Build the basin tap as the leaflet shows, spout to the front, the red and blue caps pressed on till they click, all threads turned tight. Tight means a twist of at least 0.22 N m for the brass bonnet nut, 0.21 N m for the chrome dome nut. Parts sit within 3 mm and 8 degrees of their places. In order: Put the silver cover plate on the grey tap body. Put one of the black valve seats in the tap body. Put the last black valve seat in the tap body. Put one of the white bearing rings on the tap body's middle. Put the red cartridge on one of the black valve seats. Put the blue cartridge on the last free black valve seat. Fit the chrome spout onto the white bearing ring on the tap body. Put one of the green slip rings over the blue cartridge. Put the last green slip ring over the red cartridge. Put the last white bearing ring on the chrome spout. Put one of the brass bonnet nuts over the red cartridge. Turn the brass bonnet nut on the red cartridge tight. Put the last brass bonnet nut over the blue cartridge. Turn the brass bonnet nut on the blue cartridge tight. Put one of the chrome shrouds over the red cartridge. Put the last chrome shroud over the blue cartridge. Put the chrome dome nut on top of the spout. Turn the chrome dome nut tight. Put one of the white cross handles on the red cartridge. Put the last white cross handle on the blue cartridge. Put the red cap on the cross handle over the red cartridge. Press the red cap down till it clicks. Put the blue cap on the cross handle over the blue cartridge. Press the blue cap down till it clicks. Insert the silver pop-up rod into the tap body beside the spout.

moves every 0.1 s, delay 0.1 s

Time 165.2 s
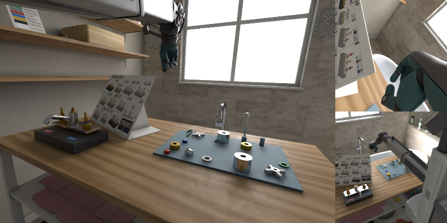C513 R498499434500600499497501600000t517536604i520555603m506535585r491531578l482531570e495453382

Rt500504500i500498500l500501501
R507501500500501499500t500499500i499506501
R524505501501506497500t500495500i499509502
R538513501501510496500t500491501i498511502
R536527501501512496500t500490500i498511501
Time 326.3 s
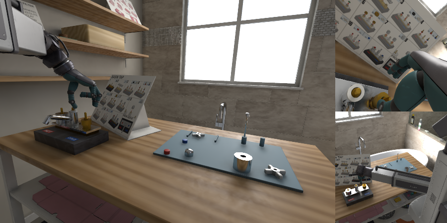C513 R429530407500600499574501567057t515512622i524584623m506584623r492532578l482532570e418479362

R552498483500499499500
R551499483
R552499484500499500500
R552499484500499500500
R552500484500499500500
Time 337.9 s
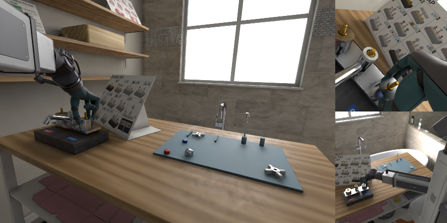C513 R425543403500600502523498597048t514513622i524576623m506577624r492528565l483531557e428490349

Rt501501500r499502509l499500506
Rr500501504l500501505
Rr500501503
R501498501r500501504l500501506
R501497501r500501503
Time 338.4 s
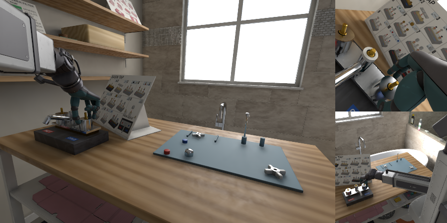C513 R425543403500600502523498597056t515512622i524583623m506583623r492530575l483531565e428490350

R502490500r500501502l500501505
R502479500
R509475498500499500500t500503500m500497500
R522479496500496500500t500505500i500496500m500495500
R536488492500494500500i500493500
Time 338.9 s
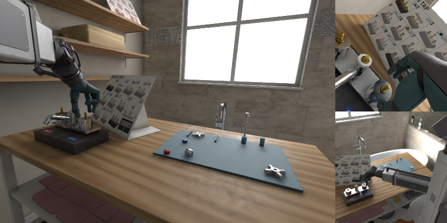C513 R427534403500600502522498598054t515513622i524583623m506581623r492532578l482532570e432483348

R545495490500492500500i500493500m500495500
R549500489499491500500i500500499m500496500
R551502490499491500500t500501500i500499500
R551505490500491500500t500502500i500498500
R551507489500491500500t500503500
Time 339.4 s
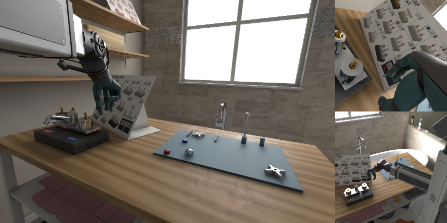C513 R449532397499600501508499600044t515517622i524577623m506575623r492532578l482532570e452482343

R550508489500491500500i500498500m500498500
R550510490499492499500t500508498i500495499m500495499r500499497l500500498
R550511490499492499500t500501500i500499500m501500500r500500499l500500501
R549512491499491500500i500502500l500500501
R549512491500491500500i500503500m500503501r500500501
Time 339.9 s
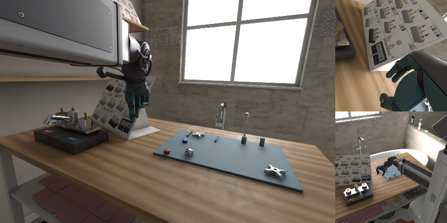C513 R479537390498600501489499599035t515522621i524572623m506573622r492531577l482532570e482487338

R549512490500491499500
R549512489499491499500
R549513488499491500500
R548514488499491500500
R548515487499491499500
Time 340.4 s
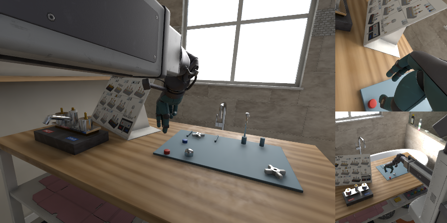C513 R505544384498600500472499596039t515521622i524575623m506575623r492531579l482532570e508492336

R542517489499492499500
R533521492499494500500
R521518495500496500500
R509509498
R502502499
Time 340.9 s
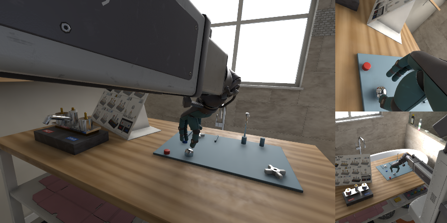C513 R522553379498600500461499592039t515521622i524575623m506575623r492531579l482532570e522499334

R500500500
hold
hold
R501509500
R501517500
R501517501
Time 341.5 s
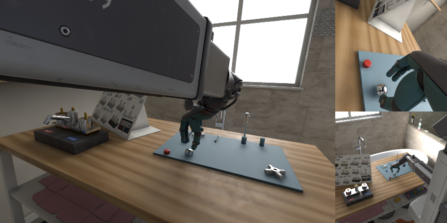C513 R522555378498600500461499592039t515521622i524575623m506575623r492531579l482532570e522501334

R501513501
R501510500
R501507500
hold
hold
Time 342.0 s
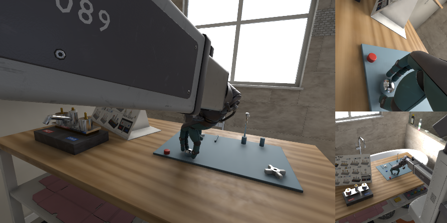C513 R522562379498600500461499592039t515521622i524575623m506575623r492531579l482532570e522507335

R501500500499500500500t500502500m500498500
Rt500506500i500496500m500494500
hold
Rt500505500i500496500m500494500
Rt500504500i500497500m500494500
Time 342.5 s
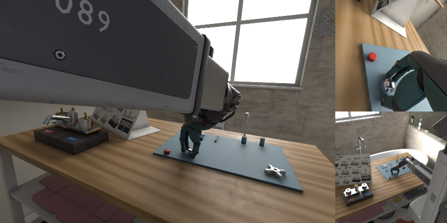C513 R522562379498600499461500592029t515526622i524571623m506569623r492531579l482532570e523506335

Rt500504500i500497500m500494500
Rt500499500i500497500m500499499
Ri500497500m500500499
Ri500497500
Ri500497500
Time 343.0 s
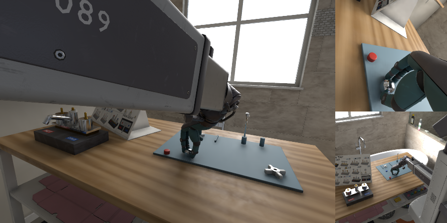C513 R522562379498600499461500592026t515526622i524566623m506567623r492531579l482532570e523506335

Ri500496500
Rt500502500i500501500m500499500
Rt500508498i499499499m500497499r500500498l501500499
Rt500509498i499498500m500496499r500499496l501499496
R500499500l502499496
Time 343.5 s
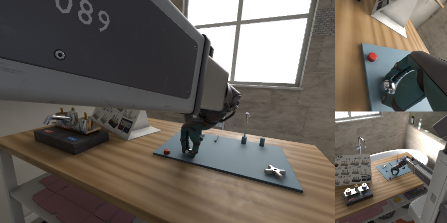C513 R522562379498600499461500592023t515528622i523566623m506567623r492531577l482532569e523506335

R500496500t501508498i500496499m500495498r500499496l502499496
R499492501t501509497i500495498m500494498r500499496l502500496
R493487503500498500500t501511497i499495499r500499496l501499496
R483482505500496500500t501512497i499494499m500493498r500499496l501499496
R470480508500493500500t501513496i499493499m500492497r500499496l500500497
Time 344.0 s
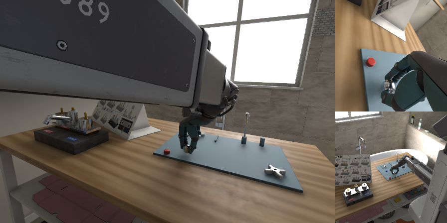C513 R518557380499600499458500591022t515529622i523565623m506566623r492529572l484530562e520502336

R460479511500490500500t501515495i499492498m499491497r500499496l500500498
R456479512500489500500t501516495r500499496l500500498
R456479512500489501500r500499496l500500498
R456479512500489501500r500500496
R456479513500489501500l500501499
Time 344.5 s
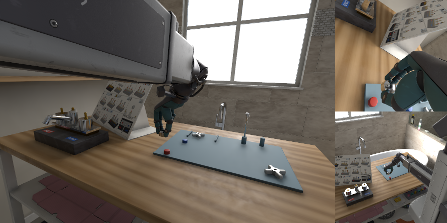C513 R495545387500600499441501581021t515529622i524564623m505565623r492528566l483530558e503492344

R455481513500490501500
R455482513501490501500r500500497
R454482512501490501500
R454482513500489501500
R455483513500489501500
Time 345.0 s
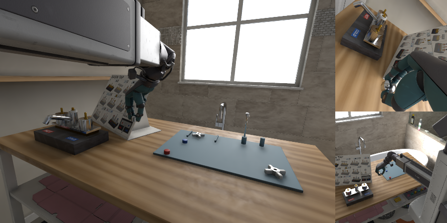C513 R472536393500600499428500569021t515529622i524564623m505565623r492528564l483531557e489485352

R455483513500490501500
R454484513500490501500
R454485513500489501500
R453487513501489501500
R453491513500490501500
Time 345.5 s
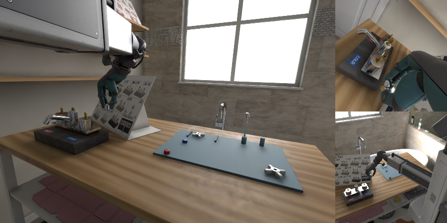C513 R443527402500600499414500551021t515529622i524564623m505565623r492528564l483531557e466477366

R453495513500490500500
R453497513500489500500
R452498513500489501500
R454500513501490501500
R463504510501492501500
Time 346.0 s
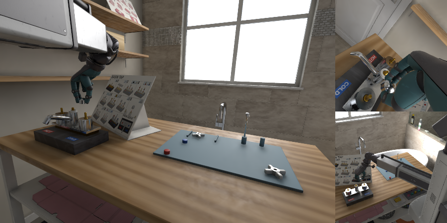C513 R419525409501600498406501535021t515529622i524564623m505565623r492528564l483531557e449475377

R473507507500494501500
R487506504
R497502501
hold
hold
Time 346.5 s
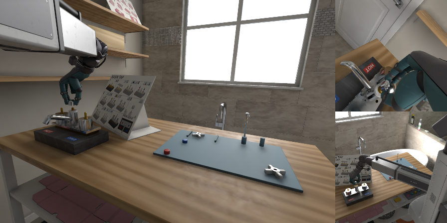C513 R409528411500600499404500528021t515529622i524564623m505565623r492528564l483531557e439478382

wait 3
R502499500
hold
Rt500516495
hold
hold
R501502499
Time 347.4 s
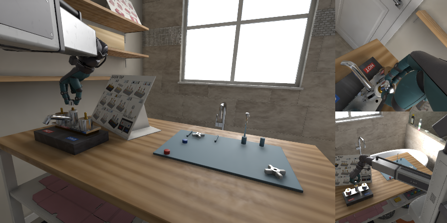C513 R409528411500600499404500528021t514529622i523564623m505566623r492528564l483531557e440478382

R501505498
R500506499
R500506499
R501504500
hold
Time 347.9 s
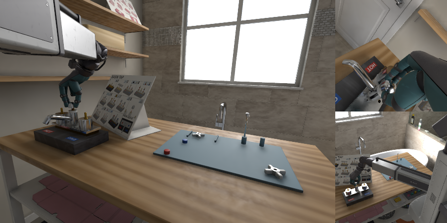C513 R409531411500600499404500528021t514529622i523564623m505566623r492528564l483531557e439480382

hold
R502501500500479500500
R503501500500459500500
R503501501500452500500
R502501501499451500500
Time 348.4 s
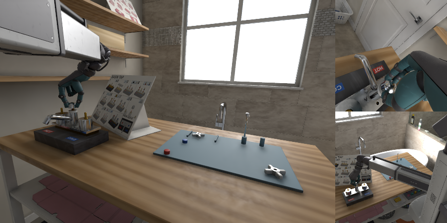C513 R409531411500600500402500481021t514529622i523563623m505566623r492528564l483531557e438480394

R502500501499451500500
R502499501499455500500
R502501501499472500500
R501502500499493500500
R501502499500520500500
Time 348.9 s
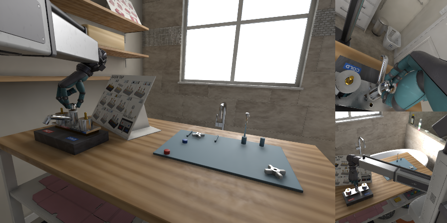C513 R410532411500600499430500428021t514529622i523563622m505566623r492528564l483531557e430481409

R500500499500541500500
R500500499500550500500
R500500500500552500500t503516495m501490497
R500500500500552501500
R500500500501553501500
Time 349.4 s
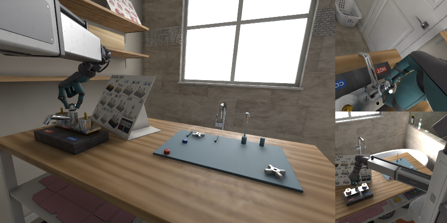C513 R409532411501600498400501507021t514529622i524563622m507566623r492528564l483531557e439481388

R501500500501553500500
R501500500501552500500
R501499500501552500500
R501499500501552500500t504516495m499490496
R501499500501552500500
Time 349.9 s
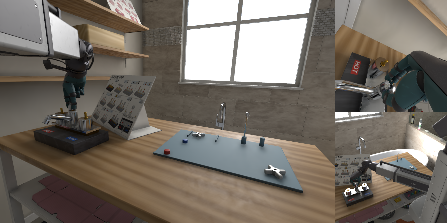C513 R409532411500600498442502582021t514529622i524564623m507566623r492528564l483531557e434481368

R501499500501552500500
R501499500501552500500
R501499500501552499500
R501500501500552499500
R501500501500553499500
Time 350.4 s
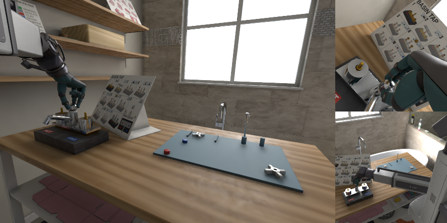C513 R409532411499600499535501594021t516530622i524565623m506566623r492528564l483531557e414481360

R501499501500553499500
R501499501500552499500
R502500501500552499500
R502500501500552499500
R502500500499552500500
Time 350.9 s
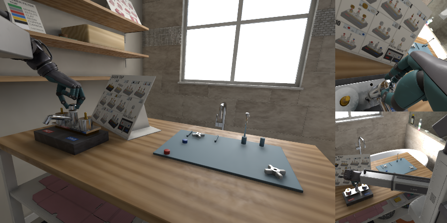C513 R409532412500600501599500514021t516530622i524564623m506566623r492528564l483531557e392481381

R502500500499549500500t500515495
R502499500499531499500
hold
hold
hold
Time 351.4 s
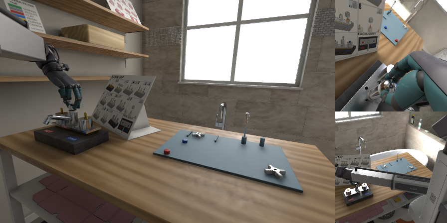C513 R409532412501600500594499467021t516529622i524564623m506566623r492528564l483531557e391481394

R501500500t500508498i499496499m500495498r500500499
R501500499500499501500t500501500i500501500m500501500r500500501
R501500499500498501500t500499500r499500500
R501500500500494500500r500500499
R500500500500477500500t499500500i500501500m500501500r500500499
R500500500500459500500t500499500
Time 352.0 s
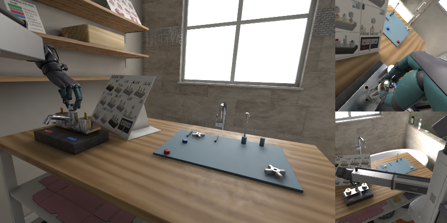C513 R409532412500600500598500483025t516527622i524567623m506568623r492528565l483531557e391481389

R501499499500450500500t500495500i500505500m500505500r500500501
R501499500500448500500t499493499i500507500m500506500r500501506l500500502
R501499500501447500500t499496500m500504500l500500509
R501499500501447500500t499499500i500502500r499502509l499501507
R501499499501447500500r499501504l500500505
